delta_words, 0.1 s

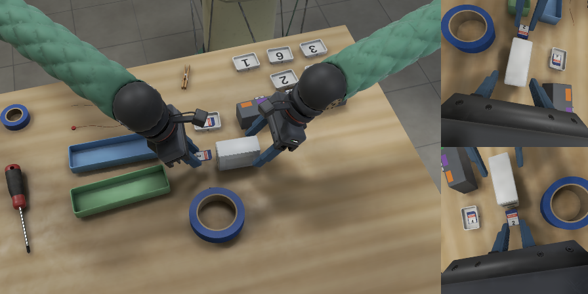R -65 910 572, 42 90 8, 18 0 -98, 23. L 65 915 597, -56 82 -11, -18 0 98, 66. Camera 1779, -1 84 55, 100 1 0

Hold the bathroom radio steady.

R right 1 down 1 tipaway 0 close 23 L left 1 down 2 tipaway 0
